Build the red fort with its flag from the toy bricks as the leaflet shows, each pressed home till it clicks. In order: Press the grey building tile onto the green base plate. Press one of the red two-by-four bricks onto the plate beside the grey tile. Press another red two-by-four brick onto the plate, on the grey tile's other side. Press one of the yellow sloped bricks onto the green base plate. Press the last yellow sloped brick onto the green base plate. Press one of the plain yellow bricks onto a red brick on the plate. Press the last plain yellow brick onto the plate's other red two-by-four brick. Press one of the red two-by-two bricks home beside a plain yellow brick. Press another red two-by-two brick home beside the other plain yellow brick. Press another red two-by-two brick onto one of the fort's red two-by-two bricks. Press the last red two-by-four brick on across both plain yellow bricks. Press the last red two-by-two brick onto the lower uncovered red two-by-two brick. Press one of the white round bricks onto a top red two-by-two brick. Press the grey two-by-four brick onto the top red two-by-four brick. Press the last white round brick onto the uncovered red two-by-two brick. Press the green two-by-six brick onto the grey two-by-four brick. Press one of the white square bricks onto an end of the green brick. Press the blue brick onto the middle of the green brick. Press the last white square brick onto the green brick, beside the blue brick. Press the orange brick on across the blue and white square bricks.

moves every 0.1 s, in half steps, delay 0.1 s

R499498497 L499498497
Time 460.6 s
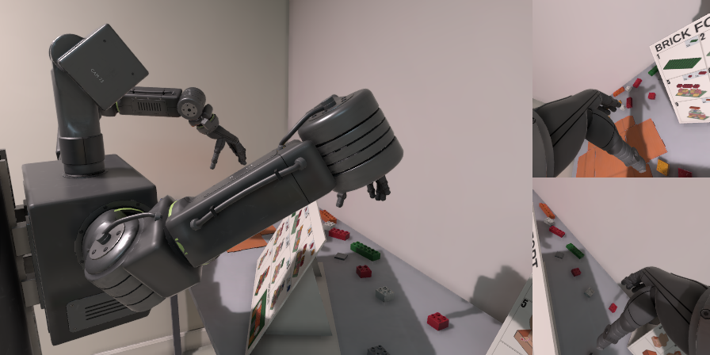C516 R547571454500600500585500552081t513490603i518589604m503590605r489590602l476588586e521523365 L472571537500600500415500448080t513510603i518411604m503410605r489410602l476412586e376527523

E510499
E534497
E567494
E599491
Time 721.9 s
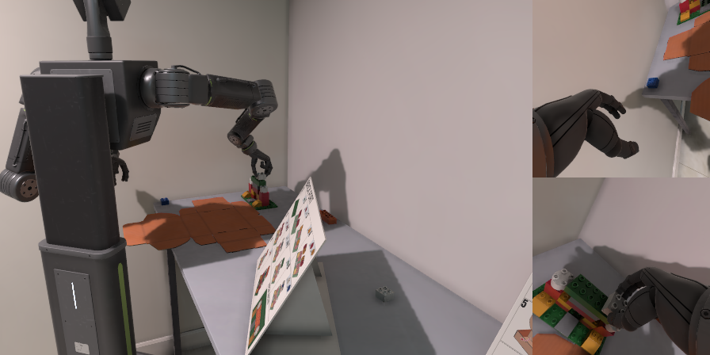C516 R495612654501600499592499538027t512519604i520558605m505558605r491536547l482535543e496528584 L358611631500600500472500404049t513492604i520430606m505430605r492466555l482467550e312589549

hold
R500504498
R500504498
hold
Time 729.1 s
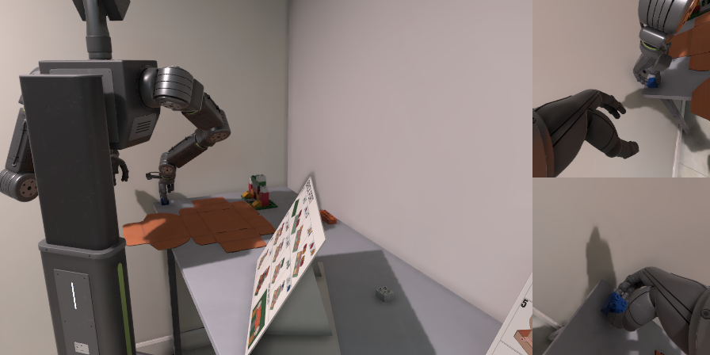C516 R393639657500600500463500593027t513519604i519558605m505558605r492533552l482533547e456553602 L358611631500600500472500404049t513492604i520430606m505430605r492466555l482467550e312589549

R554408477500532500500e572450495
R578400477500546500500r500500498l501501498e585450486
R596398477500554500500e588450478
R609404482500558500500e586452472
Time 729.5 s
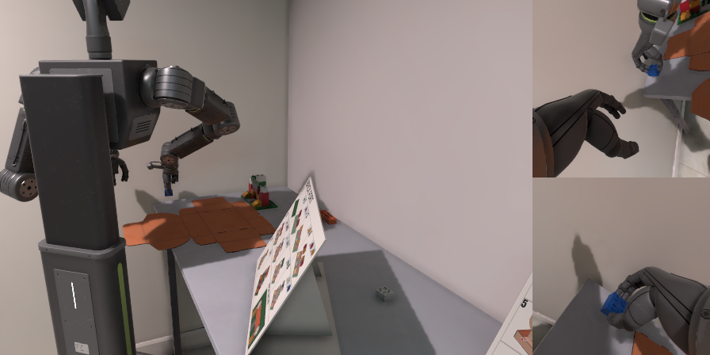C516 R400626654500600500477499597027t513519604i519558605m505558605r492533550l482533545e466546602 L358611631500600500471500404049t513492604i520430606m505430605r492466555l482467550e312589548

R618414489500558500500r500501498l500501499e579454469
R626430496498560500500
R633446504498560498500
R642460511498560498500
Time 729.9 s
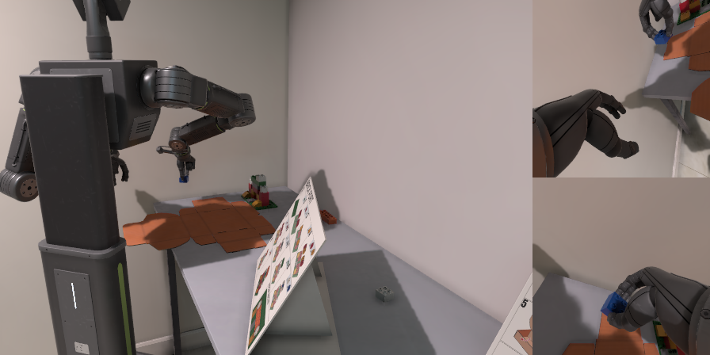C516 R418612653499600501509499600027t513519604i519558605m505558605r492534548l482535544e480539597 L358611631500600500471500404049t513492604i520430606m505430605r492466555l482467550e312589549

R644472515500560498500e553478461
R644478519500560500500e545480464
R644482519500560500500e537482468
R645482521500560498500e531486471
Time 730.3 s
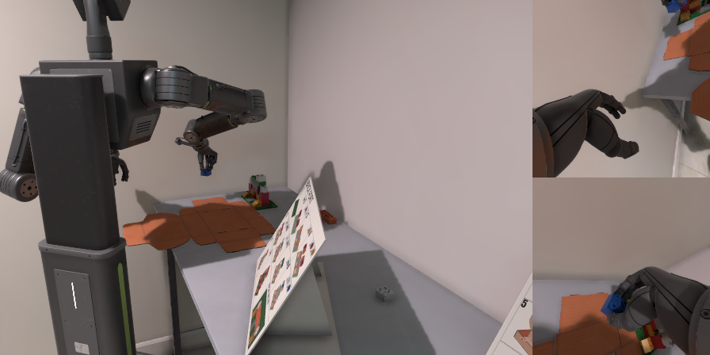C516 R441607655499600500542500591027t513519604i519558605m505558605r492534548l482535544e489536590 L358611631500600500471500404049t513492604i520430606m505430605r492466555l482467550e312589549

R645482521500558498500e526488476
R642482519500558498500e521476484
R642482519500558500500e515472491
R640490519500558500500t500515497r500501499l500500499e506480499
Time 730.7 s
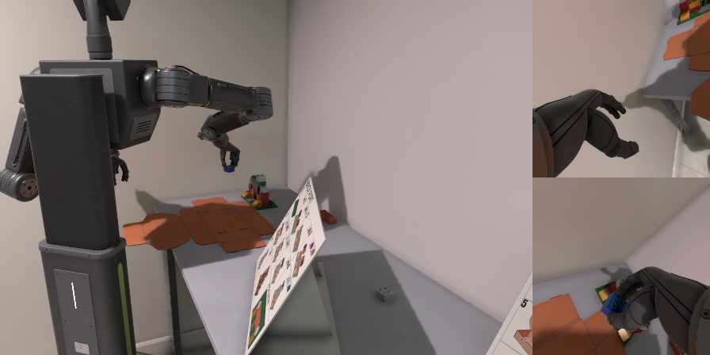C516 R465604659499600500569500572027t513519604i519558605m505558605r492534548l482535544e494533586 L358611631500600500472500404049t513492604i520430606m505430605r492466555l482467550e312589548

R634504520500558500500e496498504
R610524516500550498500e485514513
R573542509500538498500
R536544503502524498500
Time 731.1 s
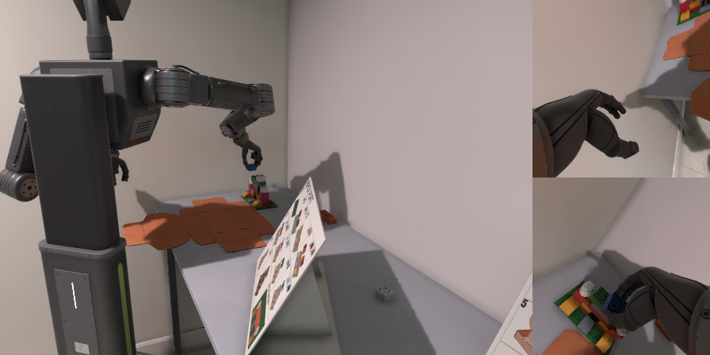C516 R487604662499600500588501547027t512519604i519558605m505558605r492535547l482535543e494531586 L358610631500600500472500404049t513492604i520430606m505430605r492466555l482467550e312589548

R512530499
R502514498
hold
hold
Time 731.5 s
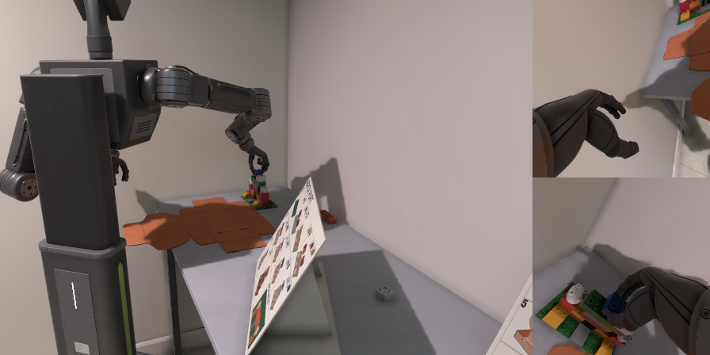C516 R492610663499600500593500537027t512519604i519558605m505558605r492535547l482535543e492535587 L358611631500600500472500404049t513492604i520430606m505430605r492466555l482467550e312589548

hold
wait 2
R496498498
hold
hold
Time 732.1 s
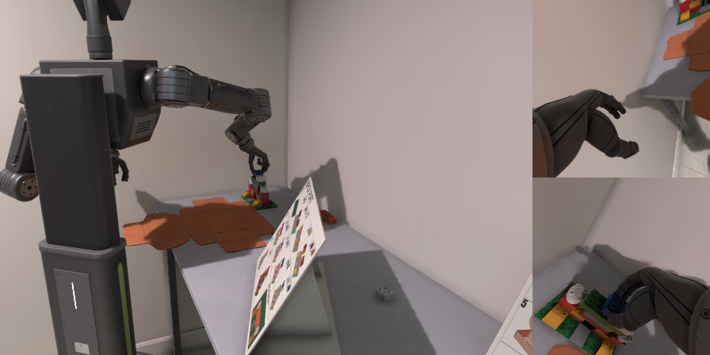C516 R492610663500600501593500537027t512519604i519558605m505558605r492535547l482535543e492535587 L358611631500600500472500404049t513492604i520430606m505430605r492466555l482467550e312589548

hold
R500500496498502500500
R501502494496504500500
R501504494
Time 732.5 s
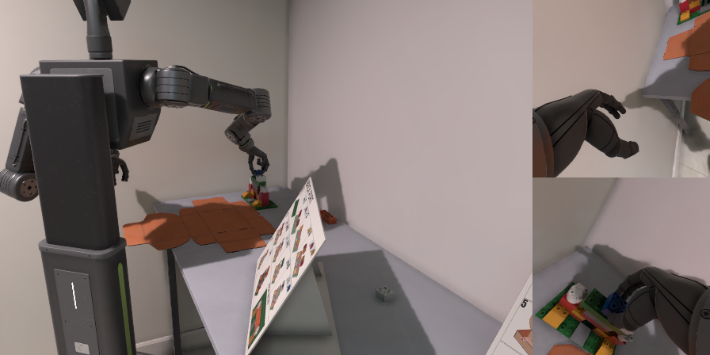C516 R492610662500600500593500537027t512519604i519558605m505558605r492535547l482535543e492535587 L358611631500600500472500404049t513492604i520430606m505430605r492466555l482467550e312589548

R502506496
R500506496
R500506498
R500506498
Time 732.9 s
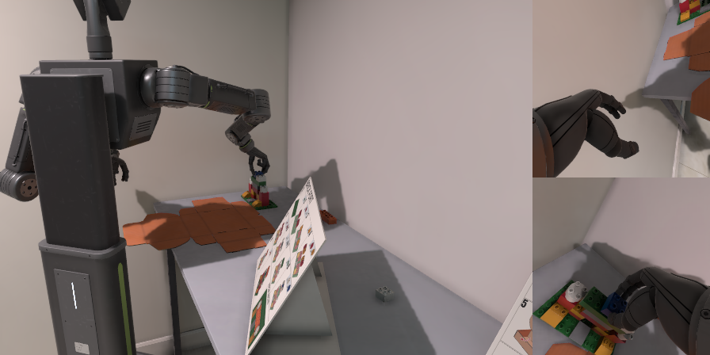C516 R492611662500600499593501536027t512519604i519558605m505558605r492535547l482535543e491535588 L358611631500600500472500404049t513492604i520430606m505430605r492466555l482467550e312589548

hold
R498504498
R498504498
hold
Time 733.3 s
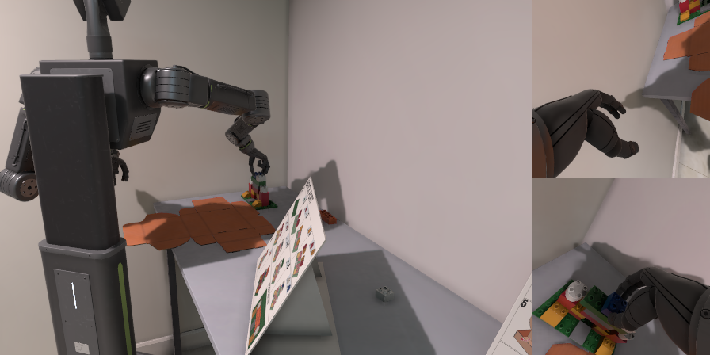C516 R492612662500600499593501535027t512519604i519558605m505558605r492535547l482535543e491536588 L358611631500600500472500404049t513492604i520430606m505430605r492466555l482467550e312589548

hold
R498504498t502519495i499490498m500490497r499501500
R498506498t504531488i499484495m499485494l500500501
R498510498t505538482i498480493m499481491
R498514496t505538482
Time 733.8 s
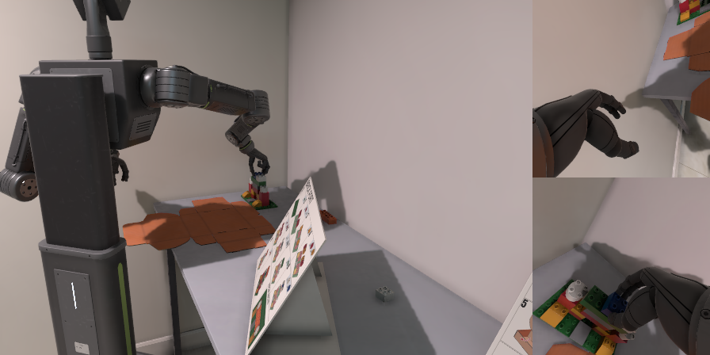C516 R492613662500600499594501535026t512519604i520557605m505558605r491536547l482535543e491536588 L358611631500600500472500404049t513492604i520430606m505430605r492466555l482467550e312589548

R498518496t505538482i497479492m499480491
R500518498l500500499
R500516498
hold
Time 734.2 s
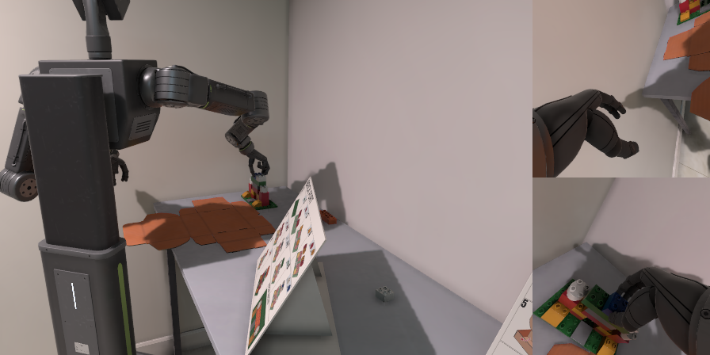C516 R492614662500600499593500536025t511520604i519557605m503558604r491536547l481535543e490537588 L358611631500600500472500404049t513492604i520430606m505430605r492466555l482467550e312589549

hold
hold
R500508496t503521494i500489497m501490497
R500504496t500501500i500500501m500499500
R500500496t500499500i500501500m500501500
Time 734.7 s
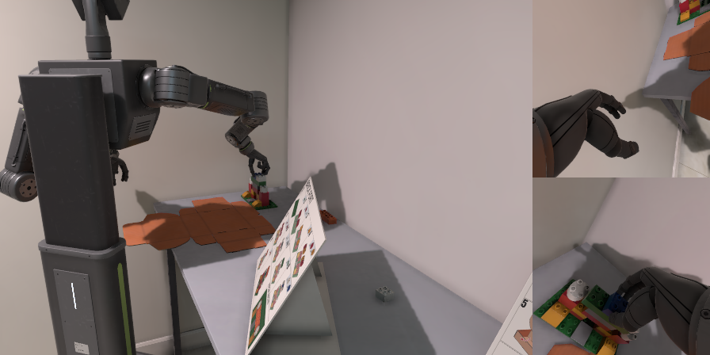C516 R492614662500600499593500536026t511519604i519557605m503558604r491536547l481535542e490537588 L358611631500600500472500404049t513492604i520430606m505430605r492466555l482467550e312589549

R500498496t500499500i499502500m499501500
Rt500499500i500502500m499502500
R500492496t500498500i500502500m500502500
R500476496t501491500i501508500m501510500r500500501l500499503
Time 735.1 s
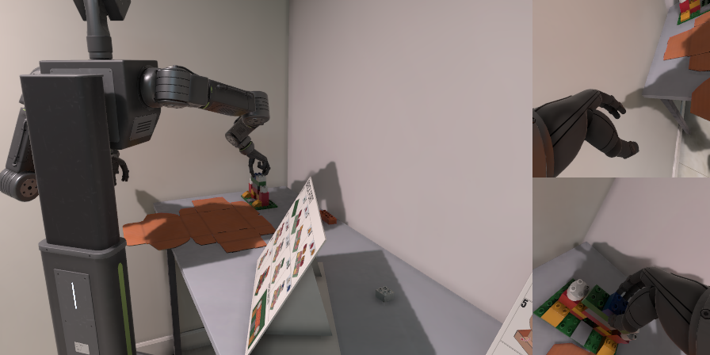C516 R492614662500600499593501536031t510517604i518560605m502560604r491536547l481535542e490537588 L358611631500600500472500404049t513492604i520430606m505430605r492466555l482467550e312589549

R500460498t502490500i501510500m502511501r500498505e508478501
R498452498t502493500i501508500m502508501r500499504l501498505e510464501
R500454498t501498500m502503500l501499502e508458503
R498466498r501498503e503468508
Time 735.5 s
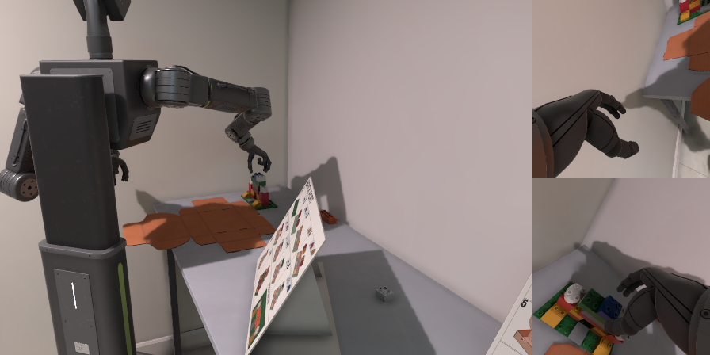C516 R492608662500600499593501536049t512508604i519569605m504570605r491535551l482533546e492534587 L358611631500600500472500404049t513492604i520430606m505430605r492466555l482467550e312589548

Rr501498503l500500501
hold
R500496498
Rr500501502l501500503
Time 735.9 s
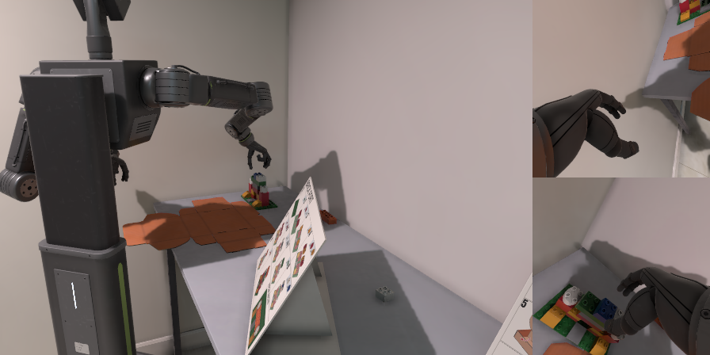C516 R492605662500600499593501536049t512508604i519570605m505570605r492533554l482533548e493530588 L358611631500600500472500404049t513492604i520430606m505430605r492466555l482467550e312589548

hold
hold
hold
B497496498
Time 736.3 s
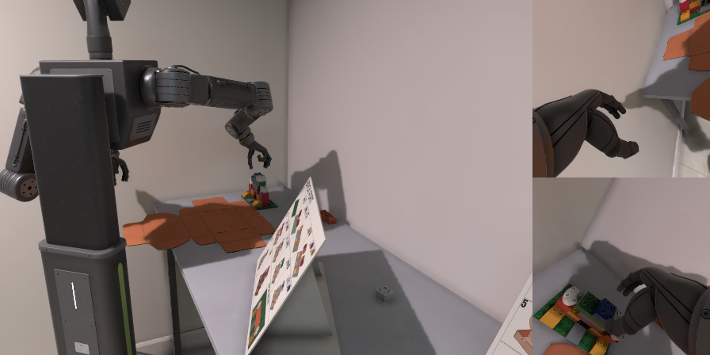C516 R492605662500600499593501536049t512508604i519570605m505570605r492534556l482533550e493530588 L358611631500600500472500404049t513492604i520430606m505430605r492466555l482467550e312589548

B493490496
B488483493
B483476489
B477469486
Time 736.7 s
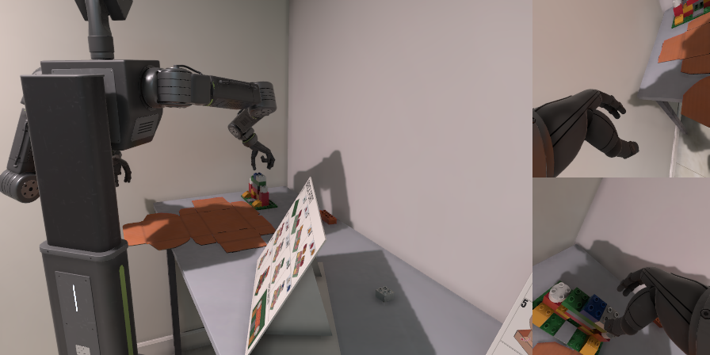C516 R497605656500600498594501534049t512508604i520570605m505570605r492534556l482533550e496529583 L363611627500600500470500405049t513492604i520430606m505430605r492466555l482467550e315589545

B473463484
B469458482
B466453480
B463450478
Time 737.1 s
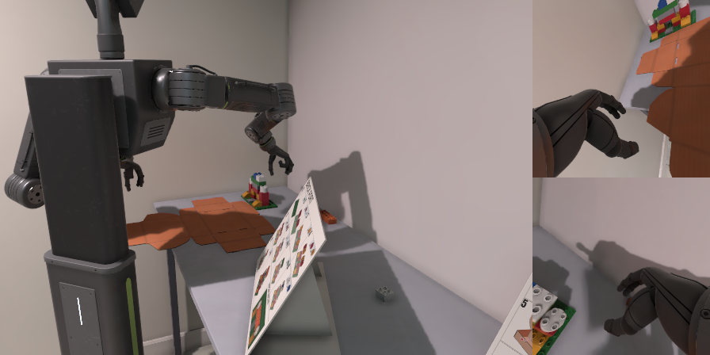C516 R516605633500600499596501529049t512508604i520570605m505570605r492534556l482533550e510529562 L380611611500600500465500406049t513492604i520430606m505430605r492466555l482467550e327589533

B461447476
B459445475
B458444475
B458444475
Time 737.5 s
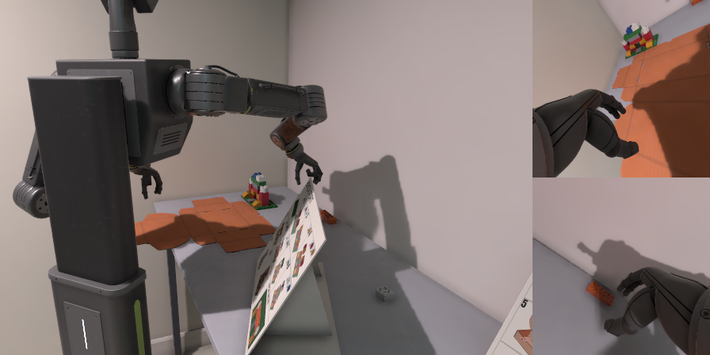C516 R540605599499600499597501522049t512508604i520570605m505570605r492534556l482533550e528529530 L403611587500600500459500409049t513492604i520430606m505430605r492466555l482467550e344589514

B459444475
B460445476
B462448477
B464452479
